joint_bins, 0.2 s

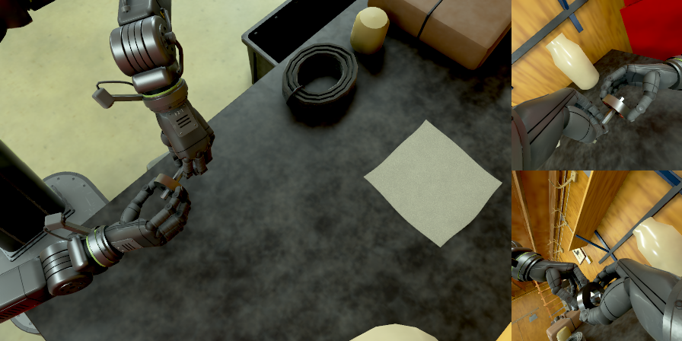R joints 46 1 -70 83 -139 -7 -107, 448 272 206, -27 96 2, 88 23 42, 45, tips 12 8 105, 17 65 105, 3 66 106, -10 61 103, -23 61 91. L joints 101 90 -91 129 79 -64 41, 435 317 209, -1 -12 -99, -100 7 0, 7, tips 16 -31 104, 18 -53 107, 3 -49 105, -11 -44 103, -15 -31 83. Torso joints 738. Camera 748 170 919, -29 28 -91, 70 72 0

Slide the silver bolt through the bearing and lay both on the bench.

127 125 128 126 127 128 127 93 128 128 128 128 128 128 128 128 128 128 128 128 128 128 128 128 128 128 128 128 128 128 0 128 128 128 128 128 128 128 128 128 128 128 128 128 128 128 128
